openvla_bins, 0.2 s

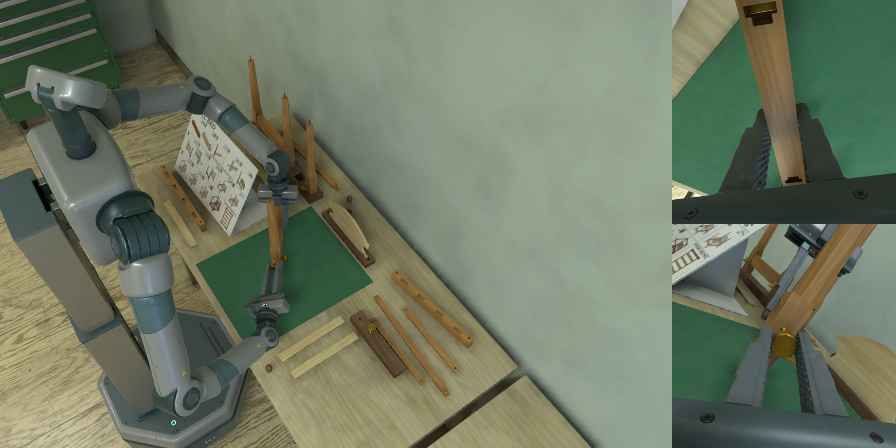R -204 145 1876, 5 -80 60, 91 -22 -37, 25. L -197 15 1984, -3 82 57, 100 4 -2, 26. Base. Camera 2448, 2 -60 -80

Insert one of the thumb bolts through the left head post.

128 125 130 128 128 128 30 128 128 128 128 128 128 2 128 128 128
